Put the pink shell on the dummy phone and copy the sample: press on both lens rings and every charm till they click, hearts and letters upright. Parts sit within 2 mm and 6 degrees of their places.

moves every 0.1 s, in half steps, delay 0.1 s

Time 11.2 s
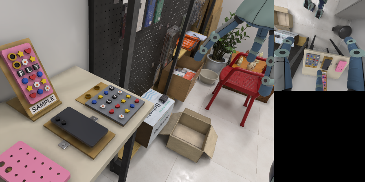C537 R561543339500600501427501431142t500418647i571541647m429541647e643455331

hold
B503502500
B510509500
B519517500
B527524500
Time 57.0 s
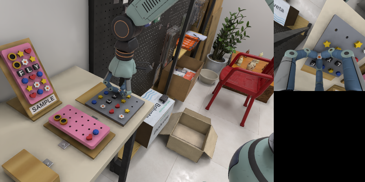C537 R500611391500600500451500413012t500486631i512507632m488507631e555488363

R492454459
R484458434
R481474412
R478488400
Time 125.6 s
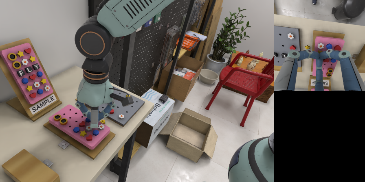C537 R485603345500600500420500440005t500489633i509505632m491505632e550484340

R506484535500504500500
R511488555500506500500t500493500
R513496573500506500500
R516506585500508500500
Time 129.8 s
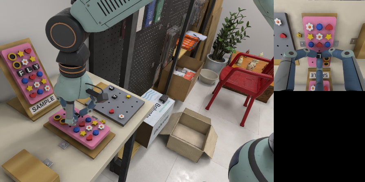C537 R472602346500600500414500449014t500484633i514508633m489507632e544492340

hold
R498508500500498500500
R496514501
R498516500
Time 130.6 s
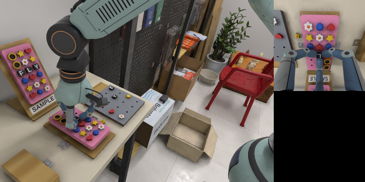C537 R471606346500600500414500448014t500484633i514508633m489507632e542494340

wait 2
Rt500509494i489492492m507494495
R500498500t500503498i496497497m503498498
Rt500499500i501500500m499501500
R500498500t500496500i503502500m497502500
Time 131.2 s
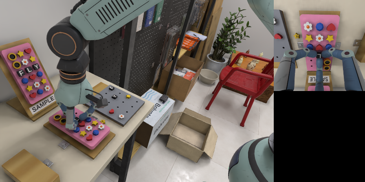C537 R471606346500600500414500448014t500484633i514508633m489507632e542494340

R500490500t500494500i505503500m495503500
R501482504500498500500t500494500i506504500m493504501
R510480516500494500500t500497500i504502500
R522482532500488500500
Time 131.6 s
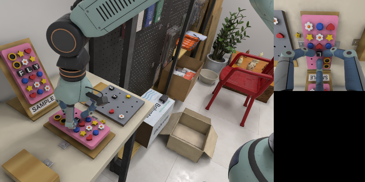C537 R471604346500600500415500448024t500478633i518510633m485509632e543493340

R533488552500480500500
R543494568500474500500m499500500
R549498577500472500500
R552502582500470500500
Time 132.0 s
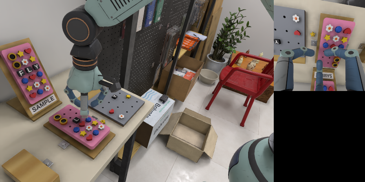C537 R479601358500600500424500434029t500477633i520511633m481511633e549487347

R552506582500468500500
R552514580502468500500
R546524573502472500500
R539532561500478500500
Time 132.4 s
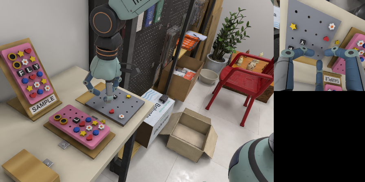C537 R489603374500600500439500420029t500477633i520511633m481511633e553486353

R526532541500484500500
R516524525502490500500
R507512513502496500500
R503504503
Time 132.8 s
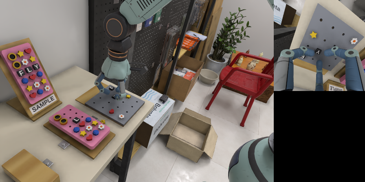C537 R495609384500600500451500413029t500477633i520511633m481511633e554488359

hold
hold
hold
R501512498t500506500i495498500m505497500
R501522498
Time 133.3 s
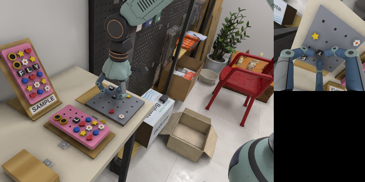C537 R496609384500600500451500413029t500477633i520511633m481511633e554488359

Ri495498500
R500504500t500504500i495497500m505497500
Rt500504500i495497500m505497500
Rt500504499i499500499m501500499
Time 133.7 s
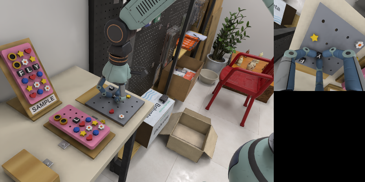C537 R496612384500600500451500413017t500483633i515509633m486508633e553489360

Rt500501498i497498497m504498497
Rt500504496i491495493m509495493
Rt500508494i486492490m514492490
Rt500509494i485492489m515491488
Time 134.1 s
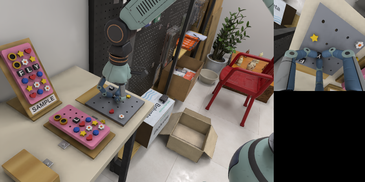C537 R496612384500600500451500413015t500485632i514508633m487508633e553489360

R500498500
R500494500m516492488
R500486500
R500476498
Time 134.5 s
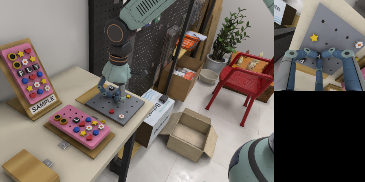C537 R496612384500600500451500413014t500486632i513507632m486507633e553489359

R491462488
R481454472
R471458454
R461472441
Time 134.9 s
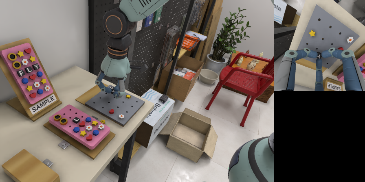C537 R493603380500600500450500413014t500486632i513507632m486507633e555485355

R456486434
R455496431
R454500429
R457502430
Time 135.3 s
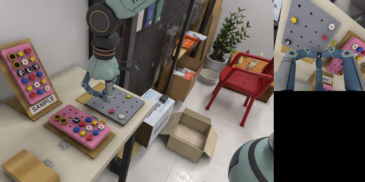C537 R484600365500600500450501413014t500486632i513507632m486507633e550486348

R461502437
R465504449
R475504465
R486506477
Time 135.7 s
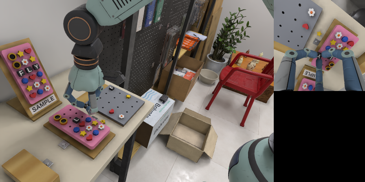C537 R476601354500600500450501413014t500486632i513507632m486507633e547489344

R493504489
hold
hold
Ri485493490m517493488
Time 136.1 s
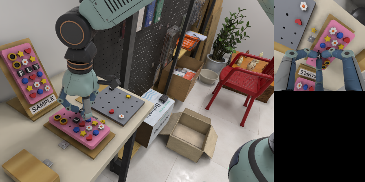C537 R474602350500600500450500413014t500486632i513507632m486507633e545490342

hold
hold
R500506502
R500514502
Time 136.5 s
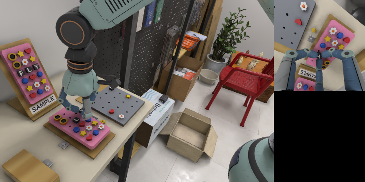C537 R474602351500600500450500413014t500486632i513508633m486507633e546490342

R500518502
R500516500
R500512500
R500510500
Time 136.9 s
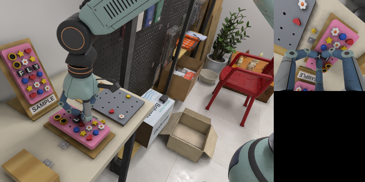C537 R474605351500600500450500413014t500486632i513508633m486507633e544492343

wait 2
Rt500506496i488494492m514495490
Rt500502499i496498498m505498497
R500500500t500499500i501500500m499500500
Rt500497500i503502500m497502500
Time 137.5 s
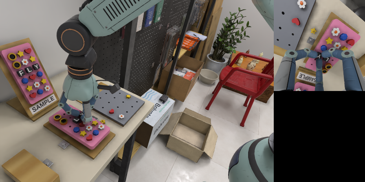C537 R474606351500600500450500413015t500485632i513508633m486507633e544492343

R500490500t500494500i505503500m495503500
R502482501500502500500i505503500
R511478512500508500500i503502500
R524480525500514500500
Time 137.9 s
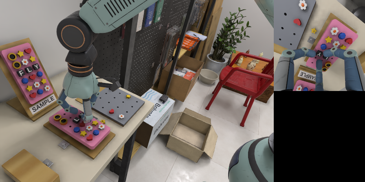C537 R475603351500600500449500414025t500480632i518510633m482510633e545491343

R538486540500522500500t500499501
R549496552500530500500
R555500559500534500500
R557500560500536498500m501500499
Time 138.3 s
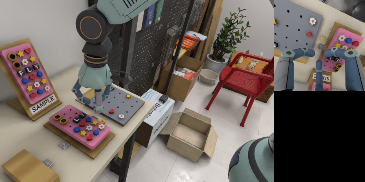C537 R484601360500600500435500424027t500479633i519511633m481510633e550486346

R560500564500538498500
R558500562500536500500
R558506562502536500500
R558514562501536498500
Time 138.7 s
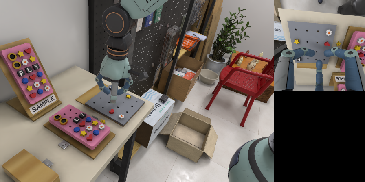C537 R496601374499600500416499445026t500479633i519511633m482510632e557482352

R552524555500532498500
R544532545500526500500
R532530531502518500500
R519524520502512500500
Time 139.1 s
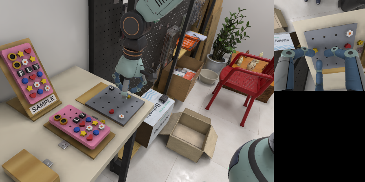C537 R507607385500600500406500465026t500479633i519511633m482510632e561481359

R508514508
hold
R500500500
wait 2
R498508499t500505500i496497500m504498500
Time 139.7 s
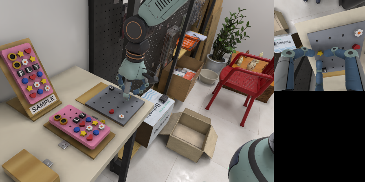C537 R509609387500600500405500468026t500479633i519511633m482510632e560482360

R497516497
R497514497t500505500i496497500m504498500
Rt500504500i495498500m504498500
Rt500504500i495498500m504498500
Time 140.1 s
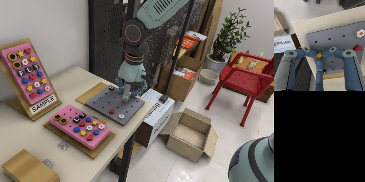C537 R508612387500600500405500468017t500484633i515508633m486508632e559484361

Rt500504500i495498500m504498500
Rt500499500i495497500m500500499
Rt500501499i499499499m501499499
Rt500504497i495497496m505497496
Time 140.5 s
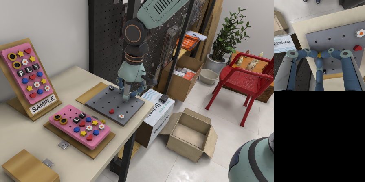C537 R508611387500600500405500468012t500485633i511507634m487507633e559484361

Rt500507496i493495494m508495495
R500498500i493495494
R500494500t500507496
R500488500
